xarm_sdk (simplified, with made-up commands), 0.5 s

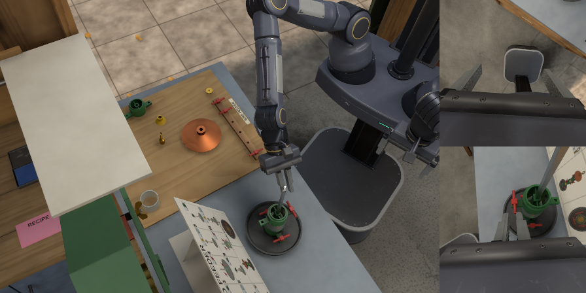R 592 -53 150, 31 57 -76, 88 -47 1, 12. L 413 162 301, 0 0 -100, 0 -100 0, 110. Base. Camera 1156 147 1306, -41 -33 -85, -62 78 0
right.set_servo_cartesian([591.7, -53.4, 150.1, 179.5, -40.5, 62.3])
right.set_gripper_position(90)
left.set_servo_cartesian([412.9, 161.7, 300.9, -179.9, 0.1, 0.0])
left.set_gripper_position(850)
base.move(0.0, 0.0, 0.0)

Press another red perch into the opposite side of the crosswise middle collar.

right.set_servo_cartesian([537.8, -135.8, 148.1, 179.6, -40.6, 44.5])
left.set_servo_cartesian([412.8, 161.7, 301.0, -179.9, 0.1, 0.0])
base.move(0.1, -0.1, 0.0)
